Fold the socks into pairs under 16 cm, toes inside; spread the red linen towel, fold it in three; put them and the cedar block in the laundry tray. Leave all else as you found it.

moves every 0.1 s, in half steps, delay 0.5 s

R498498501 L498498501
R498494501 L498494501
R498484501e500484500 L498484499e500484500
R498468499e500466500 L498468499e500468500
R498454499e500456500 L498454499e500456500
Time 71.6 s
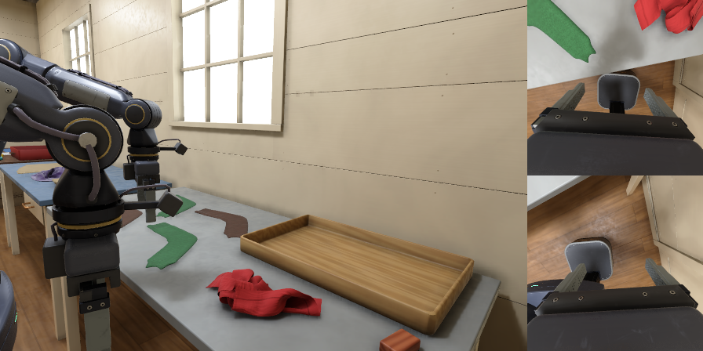C510 R455571332500600500549500413110e395478294 L433563427500600500549500413110e359479431

R498444501e498456499 L498444501e498456501
R498448501e498456499 L498448501e498456501
R498452501e500456500 L498452501e500456500
R498458501e502456499 L498458501e502458499
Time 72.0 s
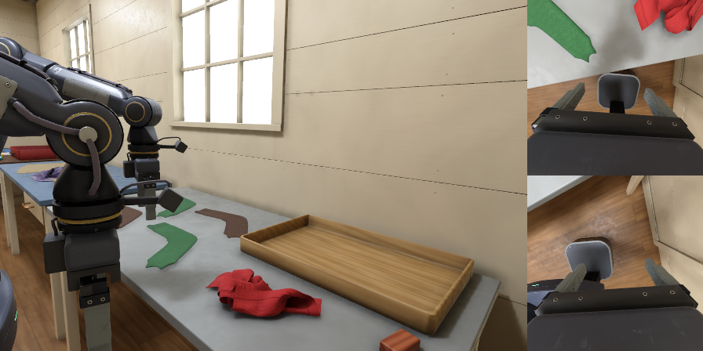C510 R455569332500600500549500413110e395477294 L433561427500600500549500413110e359478431

R498456501e500458500 L498456499e500458500
R498458499e500458500 L498458499e500458500
R498458499e500458500 L498458501e500458500
R498458501e502458499 L498460501e502458499
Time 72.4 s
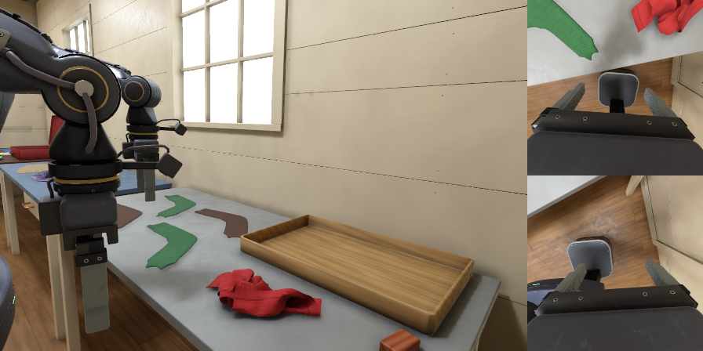C510 R455558331500600500549500413110e394468294 L433550427500600500549500413110e359469431

R498462501e502458501 L498462501e502458499
R498472501e505460505 L498474499e504462501
Re505476503 L498486499e502476501
L496496501
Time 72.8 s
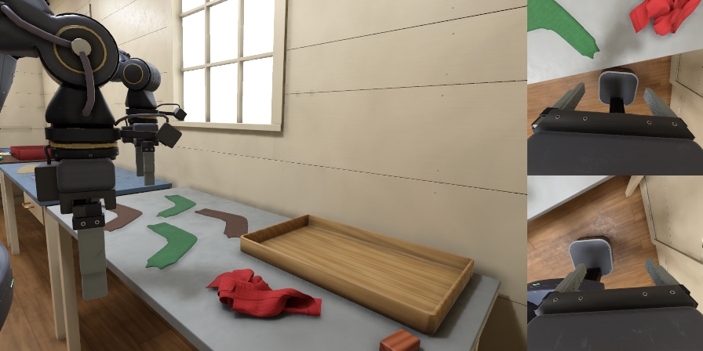C510 R455549331500600500549500413110e394459294 L433541427500600500549500413110e359460431

hold
hold
hold
hold
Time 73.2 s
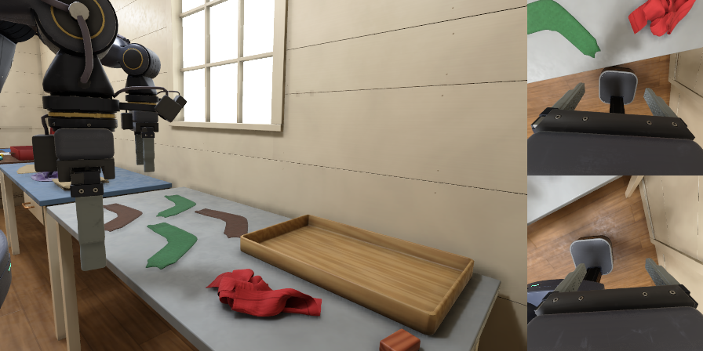C510 R455542332500600500549500413110e395450294 L434535427500600500549500413110e359452431

B501504502
B504512504
B507521507
B509530510
B511537514
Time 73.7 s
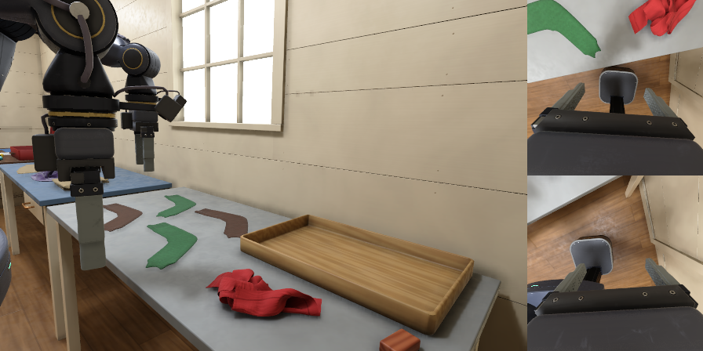C510 R455542332500600500549500413110e395449294 L433535427500600500549500413110e359451431

B513544516
B515551519
B517557521
B518561522
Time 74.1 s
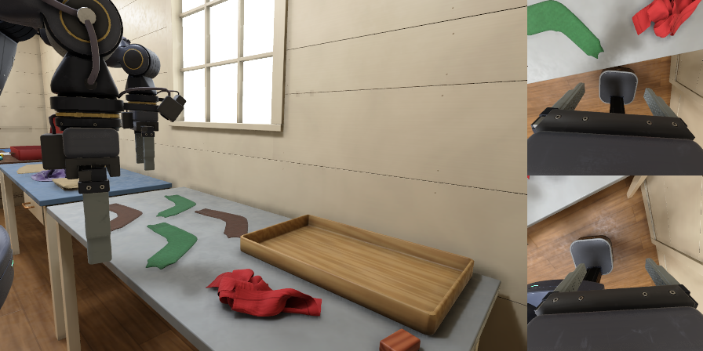C510 R454542337500600500550500413110e395449299 L432534432500600500550500413110e357451436

B519564523
R497498497 B520569525
B520571526
B520571526
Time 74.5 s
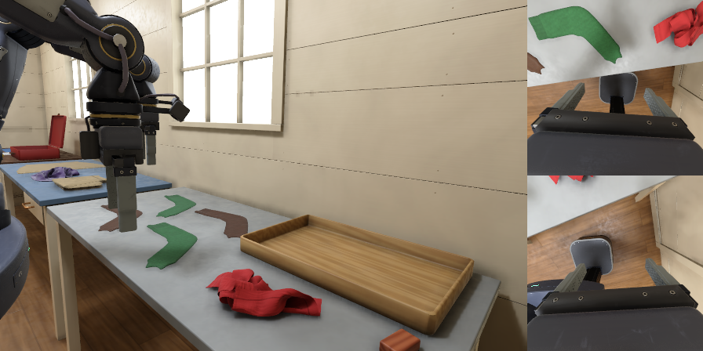C510 R451543360500600500554500416110e393449320 L424535454500600500554500416110e349451454

B520568525
B520567524
B518562522
B517559521
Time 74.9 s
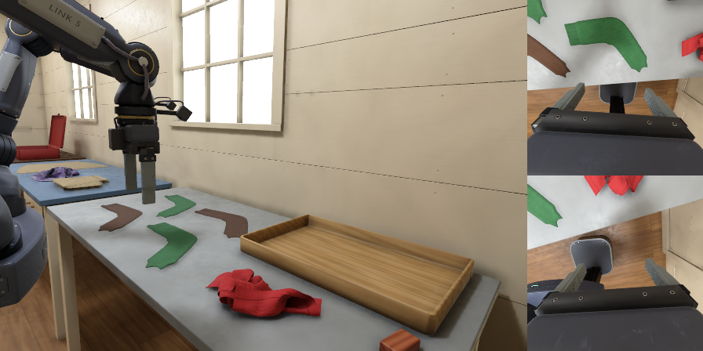C510 R444542394500600500559500419110e389449350 L411534486500600500559500420110e336451481

B516553520
B514547517
B512541515
B510534512
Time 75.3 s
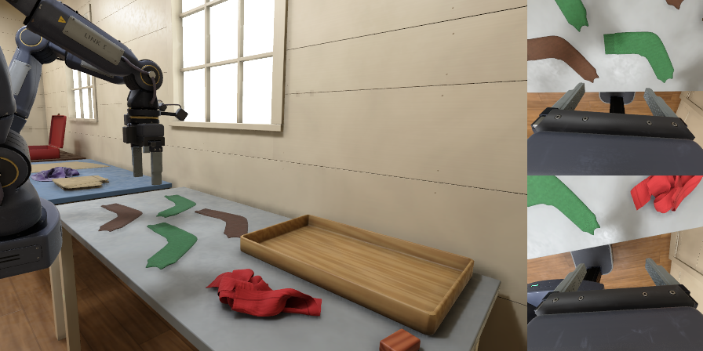C510 R433542432500600500565500424110e382449383 L393535521500600500565500424110e320451510

B508525510
L501498496 B505516506
B502508503
hold
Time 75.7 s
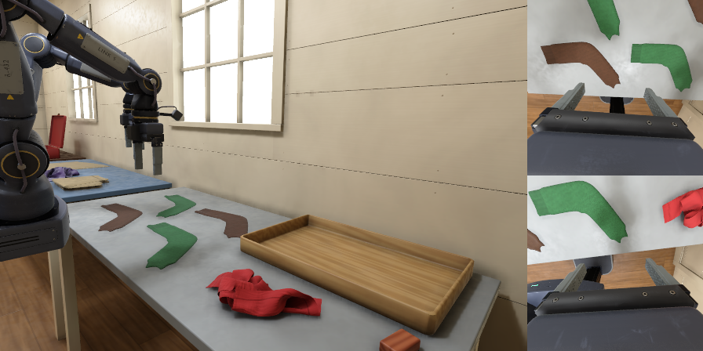C510 R423542460500600500569500428110e375449408 L378535547500600500570500428110e305451531

hold
hold
hold
hold
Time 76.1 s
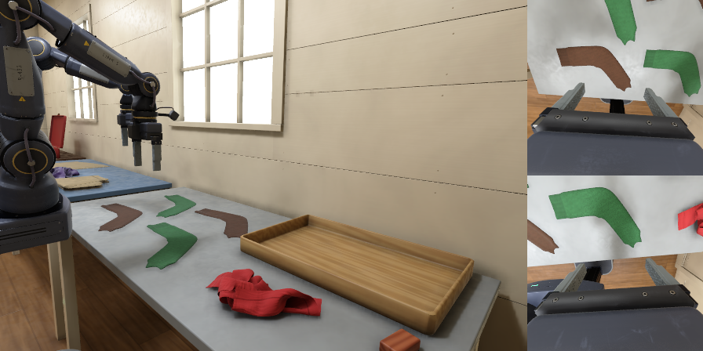C510 R417542474500600500572500430110e371449421 L370535559500600500572500430110e298451542

hold
hold
R500514494500508500495 L505514495500500500495
R505536488500516500480 L513534488500500500480
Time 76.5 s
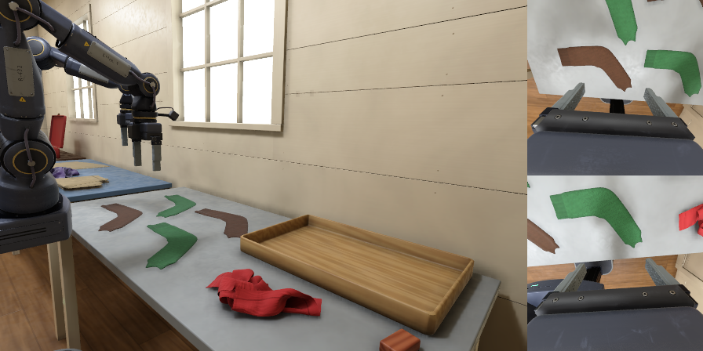C510 R417542474500600500572500430110e370449421 L370534559500600500572500430110e297451542

R513570480500530500500 L530566479
R519596472500544500464 L540592470499500498465
R524616466500554500500 L548612464499498498500
R525622464499556498473 L550616463499498498472
